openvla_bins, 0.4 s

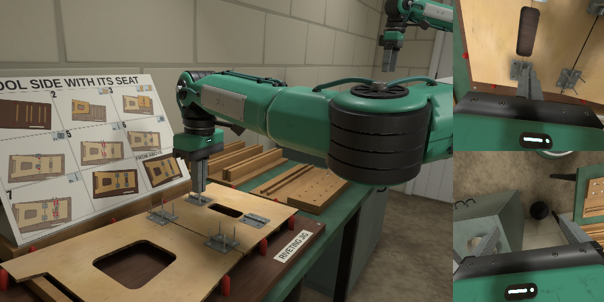R 579 -294 1169, -3 96 27, -59 20 -78, 110. L -60 77 709, -3 96 27, -59 20 -78, 2. Base. Camera 338, 4 -96 -27

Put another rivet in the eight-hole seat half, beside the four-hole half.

128 128 128 128 128 128 255 128 137 130 130 128 128 40 128 128 128
